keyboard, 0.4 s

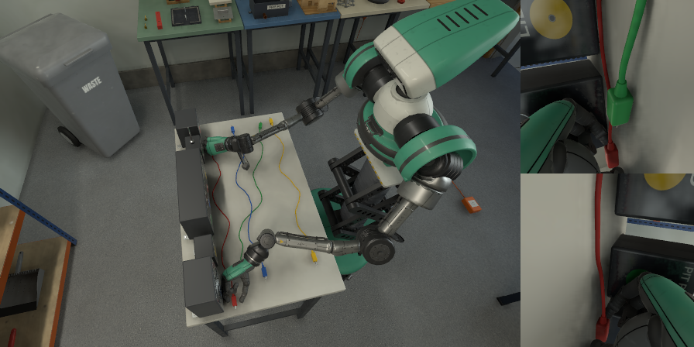R -215 970 806, -34 57 74, -91 -1 -41, 15, tips 15 27 125, 15 69 125, 6 44 75, -10 40 66, -21 39 60. L -82 970 175, 0 57 -82, 100 -1 0, 16, tips 15 -25 124, 15 -69 125, 6 -43 74, -10 -40 66, -21 -39 59. Base. Camera 1801, 0 83 56, 100 0 0

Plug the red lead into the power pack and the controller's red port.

R> x10 thumb 0 6 0 index 0 -4 0 L> x9 thumb 0 -5 0 index 0 5 0
